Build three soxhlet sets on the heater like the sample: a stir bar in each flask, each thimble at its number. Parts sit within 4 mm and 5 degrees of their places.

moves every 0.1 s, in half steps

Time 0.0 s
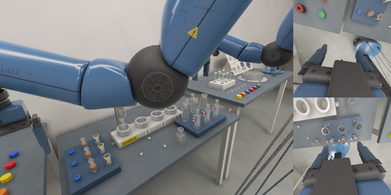C523 R574558448500600500580500560094e623524389 L426556309500600500580500560094e505513305

R500500500500500500460 L500500500500500500460
R501498510502500502460 L507500509500500500460
R506498528504498502460 L516502523502502500460
R510500555506496504500 L531510542502504502500
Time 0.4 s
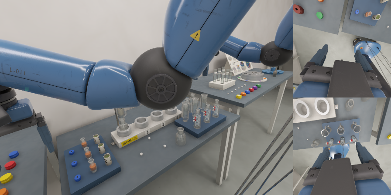C523 R575558452499600502579500561080e623523390 L429556312500600501581500559082e506514306

R512504581509494509466 L546518561504504502460
R515506599511492511500 L557524574504504502460
R517508605513492511500 L560526580504504502473
R516506607513492509500 L560526580504506502500
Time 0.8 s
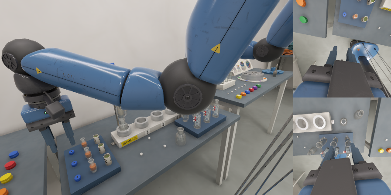C523 R578560471492599509576501565053e622520399 L440561327498600503582500557033e517520310

R516506607513492511500 L560526580506506502500
R517506605513492511500 L560528580506506502500
R517506605513492511500 L560528580506506502500
R515506601513492511500 L560526580506504502500
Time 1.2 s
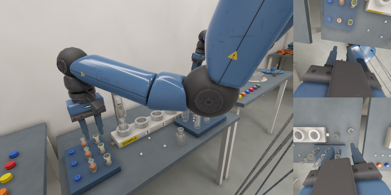C523 R581561495483597517572501569053e622514412 L453567345496600507585500553033e529524312

R513506595511494511500 L560528580506504502500
R511508575509494509500 L559528580506506502500
R506512551508496507500 L559526580504506502500
R504514528 L561526578504506502500
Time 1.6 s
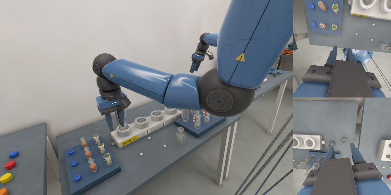C523 R584564512475594522569501573053e623507422 L468574365494599510587501549033e536526314

R501510512 L560526580506506502500
R500506504502500500500 L557526576506504502500
R500502500 L551526568506504502500
L540524555506504500500
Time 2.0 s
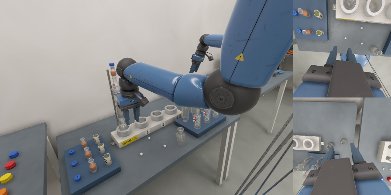C523 R584565513475594523569500573053e623506423 L480580381492599514589501546033e541526316

L527522538
L515518521502502500500
L507514509
hold
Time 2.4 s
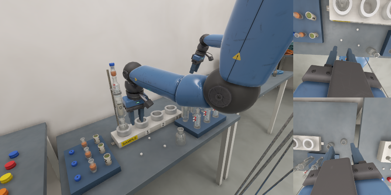C523 R584566513475594523569500573053e623506423 L483584386492599515589500545033e541526317

L500502500
hold
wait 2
R500502500 L500502498
R500512500e500512500 L500512498e500514498
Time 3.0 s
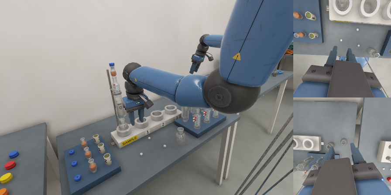C523 R584566513475594523569500573053e623506423 L483585386492599515589500545033e541526317

R500524500e500528500 L500526498e500528500
R500536500e500538500 L500536500e500538500
R500546500e500540500 L500544502e500540500
R500552500e500540500 L500552500e500540500
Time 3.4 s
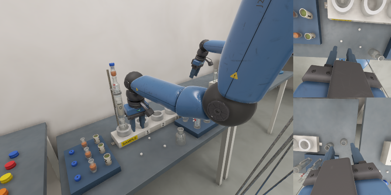C523 R584575513475594523569500573053e623514423 L483594386492599515589500545033e541534317

R500546500e500540500 L500546500e500540500
R500538500e500540500 L500538500e500540500
R500536500e500540500 L500538500e500540500
R502538500e500540500 L500540498e500540500
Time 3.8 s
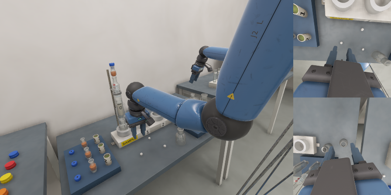C523 R584585513475594523569500573053e623523424 L483604386492599515589500545033e541542317

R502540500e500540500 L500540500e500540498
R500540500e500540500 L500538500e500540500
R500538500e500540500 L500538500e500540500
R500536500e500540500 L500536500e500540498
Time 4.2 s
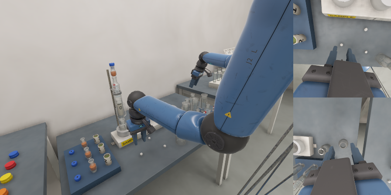C523 R584594513475594523569500573053e623532424 L483612386492599515589500545033e541551317

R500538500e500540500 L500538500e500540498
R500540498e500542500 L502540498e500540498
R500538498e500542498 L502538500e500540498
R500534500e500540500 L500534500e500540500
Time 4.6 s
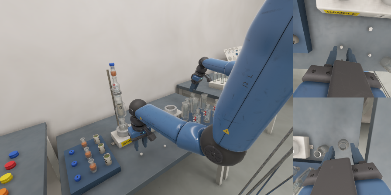C523 R584603513475594523569500573053e623541423 L483621386492599515589500545033e541561317

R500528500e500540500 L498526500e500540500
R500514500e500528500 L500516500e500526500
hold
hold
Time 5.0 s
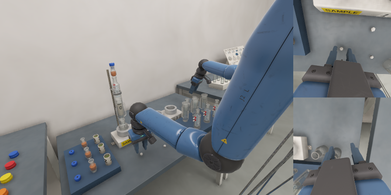C523 R584605513475594523569500573053e623546423 L483624386492599515589500545033e541566317

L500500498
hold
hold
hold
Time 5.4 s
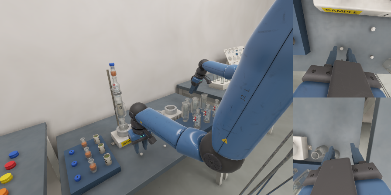C523 R584605513475594523569500573053e623546423 L483624386492599515589500545033e541566317

R499496482
R499490462
R496488440
R495490425500498500500
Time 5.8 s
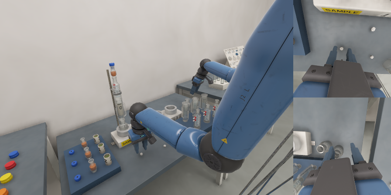C523 R583603503475594523569500573053e624552416 L483624386492599515589500545033e541566317

R496500438
R497506460
R497512480
R499514492
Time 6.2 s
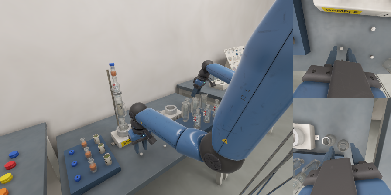C523 R583604495475594523568500573053e626557407 L483624386492599515589500545033e541566317

R500508498
hold
hold
hold
R500514502
